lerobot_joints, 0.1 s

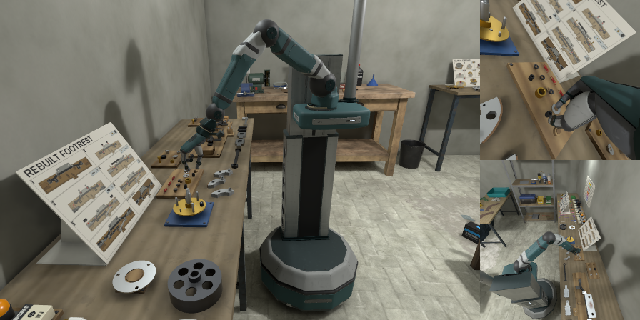R joints 70 46 101 -5 0, 284 -566 54, 0 0 -100, 34 -94 0, 10, tips 15 29 125, 15 65 126, 6 43 74. Torso joints 699. Base. Camera 1306 -365 508, -92 -1 -39, 1 100 -4
{"j1.pos": 69.9, "j2.pos": 46.3, "j3.pos": 101.1, "j4.pos": -4.6, "j5.pos": 0.2, "grip.pos": 10, "thumb_x.pos": 14.8, "thumb_y.pos": 29.4, "thumb_z.pos": 124.5, "index_x.pos": 15.5, "index_y.pos": 64.9, "index_z.pos": 125.7, "middle_x.pos": 6.3, "middle_y.pos": 43.1, "middle_z.pos": 74.0, "t1.pos": 698.7, "forward.pos": 0.0, "left.pos": 0.0, "turn_left.pos": 0.0}

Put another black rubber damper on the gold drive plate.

{"j1.pos": 69.7, "j2.pos": 46.8, "j3.pos": 100.7, "j4.pos": -4.8, "j5.pos": 0.3, "grip.pos": 10, "thumb_x.pos": 14.9, "thumb_y.pos": 29.7, "thumb_z.pos": 124.6, "index_x.pos": 15.4, "index_y.pos": 64.9, "index_z.pos": 125.7, "middle_x.pos": 6.3, "middle_y.pos": 43.2, "middle_z.pos": 74.2, "t1.pos": 698.7, "forward.pos": 0.0, "left.pos": 0.0, "turn_left.pos": 0.0}
